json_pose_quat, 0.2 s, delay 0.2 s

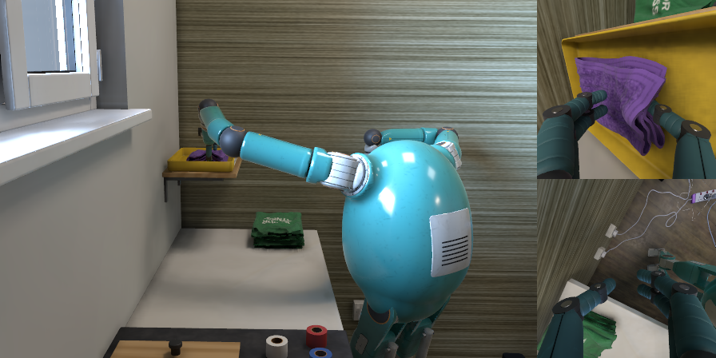R 363 -240 193, 0 0 -100, -100 -1 0, 29, tips 0 -24 145, 12 22 147, -12 22 147. L 653 329 369, 54 -32 -78, -63 47 -62, 52, tips 0 35 145, 12 -34 146, -12 -34 147. Base. Camera -1120 1261 702, 81 -55 -21, -56 -83 1
{"right": {"position": [0.363, -0.240, 0.193], "rotation": [0.000, -0.709, 0.705, 0.001], "gripper": 0.029, "thumb": [0.000, -0.024, 0.145], "index": [0.012, 0.022, 0.147], "middle": [-0.012, 0.022, 0.147]}, "left": {"position": [0.653, 0.329, 0.369], "rotation": [0.176, -0.433, 0.839, -0.279], "gripper": 0.052, "thumb": [0.000, 0.035, 0.145], "index": [0.012, -0.034, 0.146], "middle": [-0.012, -0.034, 0.147]}, "base": [0.000, 0.000, 0.000]}

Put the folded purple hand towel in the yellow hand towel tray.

{"left": {"position": [0.651, 0.331, 0.368], "rotation": [0.167, -0.436, 0.836, -0.288], "gripper": 0.046, "thumb": [0.000, 0.032, 0.145], "index": [0.012, -0.031, 0.146], "middle": [-0.012, -0.031, 0.147]}}
